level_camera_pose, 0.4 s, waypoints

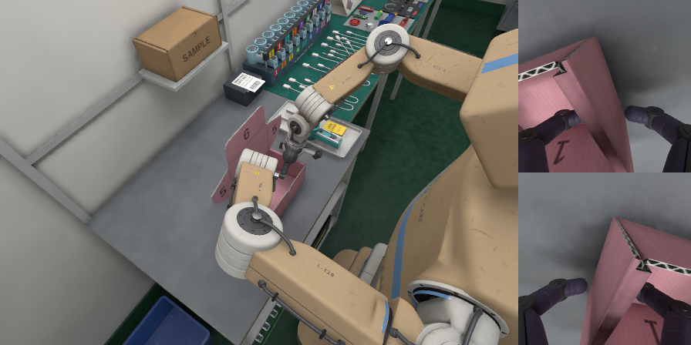R 27 814 588, -22 97 5, -32 -2 -95, 32, tips 0 -27 130, 0 22 130. L -78 807 440, -10 97 21, -77 6 -64, 36, tips 0 30 130, 0 -22 130. Base. Camera 1644, -6 81 58, 100 7 0
R507703397478597505468498405032t500500500i500500500 L480702360490597521423506436036t500500500i500500500 B500500500

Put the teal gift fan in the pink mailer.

R511682398479598505468498405029t500504499i500501500 L476669356490595529412505454031t500494500i500498500
